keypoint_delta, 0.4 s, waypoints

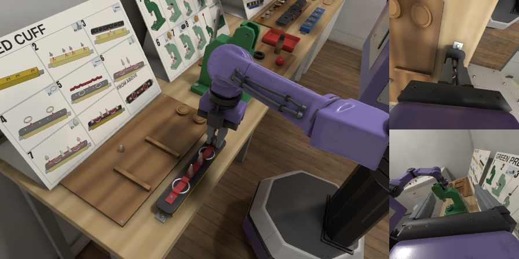R 154 298 964, -43 7 -90, -87 22 44, 94. L 103 524 489, 0 100 0, 90 -1 -44, 14. Camera 574, 7 71 70, 100 -10 0

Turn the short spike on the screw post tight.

R500500500 L501500500470500495527500505
